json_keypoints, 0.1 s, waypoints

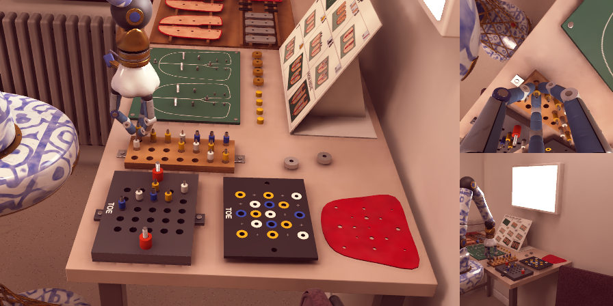R 342 108 49, 0 0 -100, 97 23 0, 7, tips 0 -11 147, 10 6 147, -11 6 146. Base. Camera 513 -882 702, 1 81 -58, 100 1 4
{"arm": {"points": [342.6, 107.9, 168.9, 329.0, 105.1, 48.9, 355.6, 111.3, 48.8], "thumb": [0.0, -11.1, 146.6], "index": [10.1, 5.7, 146.7], "middle": [-10.7, 6.0, 146.2]}, "base": [0.0, 0.0, 0.000]}

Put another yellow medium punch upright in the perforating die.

{"arm": {"points": [341.7, 105.4, 190.4, 331.8, 103.4, 70.4, 351.3, 107.9, 70.4], "thumb": [0.0, -3.0, 142.5], "index": [-1.8, -1.4, 139.5], "middle": [1.6, -0.9, 140.1]}, "base": [0.8, 0.6, 0.000]}
